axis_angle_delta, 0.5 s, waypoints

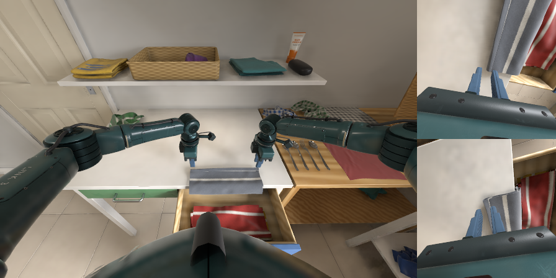R 521 -219 881, -1 -1 -100, -100 0 1, 19. L 523 69 883, 0 0 -100, -100 -2 0, 21. Base. Head 0 43. Camera 112 0 1404, 73 0 -68, 0 -100 0

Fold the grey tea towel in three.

right position: -4.2 0.0 1.4; rotation: 0.01 -1.00 0.01 22.5; gripper: 3.1
left position: -4.2 0.0 1.4; rotation: 0.03 -1.00 0.00 22.2; gripper: 3.1
base: 0.0 0.0 0.0
head: 0.1 -0.2
